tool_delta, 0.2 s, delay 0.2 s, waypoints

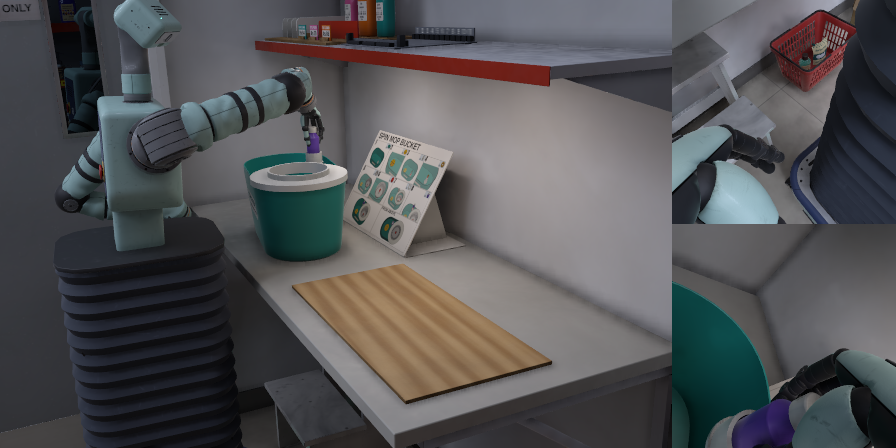R -85 365 2000, 0 100 1, 45 -1 89, 29, tips 12 18 104, 18 60 105, 3 60 105. L -474 731 1894, -39 77 -51, -87 -49 -7, 81, tips 13 10 103, 18 -89 104, 3 -90 105. Base. Camera 1501, -1 29 96, 100 5 0

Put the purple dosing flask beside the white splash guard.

R500501502501499500486t501509498i500493498m500497499 L500500500500500501500 B500499500
